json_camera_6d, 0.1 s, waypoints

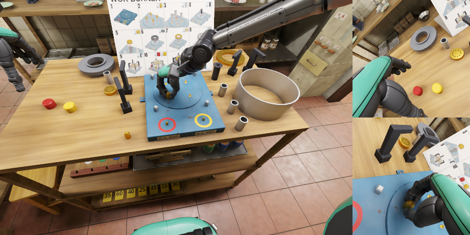R -26 -80 535, -2 65 76, -80 -47 37, 10, tips 14 35 124, 24 59 124, 6 59 124, -10 42 56, -22 42 51. L -380 -117 392, -2 63 78, 18 77 -61, 96, tips 15 12 123, 21 -106 124, 4 -106 125, -13 -107 122, -28 -104 102. Base. Head -10 42. Camera 422, 3 -63 -78
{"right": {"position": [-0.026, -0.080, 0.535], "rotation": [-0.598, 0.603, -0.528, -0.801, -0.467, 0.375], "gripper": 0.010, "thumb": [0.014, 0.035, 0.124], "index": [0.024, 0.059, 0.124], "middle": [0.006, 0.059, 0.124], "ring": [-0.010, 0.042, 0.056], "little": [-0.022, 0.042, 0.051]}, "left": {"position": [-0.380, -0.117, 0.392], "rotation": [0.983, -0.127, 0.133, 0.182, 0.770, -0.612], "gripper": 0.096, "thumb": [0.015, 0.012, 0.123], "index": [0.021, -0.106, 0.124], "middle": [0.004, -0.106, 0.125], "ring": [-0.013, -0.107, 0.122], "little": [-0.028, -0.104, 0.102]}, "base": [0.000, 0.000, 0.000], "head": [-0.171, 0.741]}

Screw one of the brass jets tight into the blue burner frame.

{"right": {"position": [-0.028, -0.081, 0.535], "rotation": [-0.758, 0.487, -0.434, -0.652, -0.585, 0.482], "gripper": 0.000, "thumb": [0.018, 0.051, 0.118], "index": [0.022, 0.053, 0.122], "middle": [0.006, 0.055, 0.122], "ring": [-0.010, 0.043, 0.056], "little": [-0.021, 0.041, 0.052]}, "left": {"position": [-0.381, -0.117, 0.391], "rotation": [0.986, -0.115, 0.124, 0.167, 0.771, -0.614], "gripper": 0.096, "thumb": [0.015, 0.012, 0.123], "index": [0.021, -0.106, 0.124], "middle": [0.004, -0.106, 0.125], "ring": [-0.013, -0.107, 0.122], "little": [-0.028, -0.104, 0.102]}, "base": [0.000, 0.000, 0.000], "head": [-0.171, 0.741]}
